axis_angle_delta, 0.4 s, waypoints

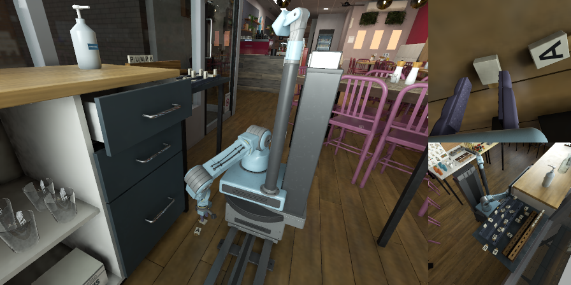R 295 175 42, -1 0 -100, 11 99 0, 37. Base. Camera -127 988 982, 37 -83 -42, -91 -42 3

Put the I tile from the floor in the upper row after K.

position: -0.4 0.2 -2.8; rotation: -0.38 -0.59 0.71 0.7
base: 0.0 0.0 0.0
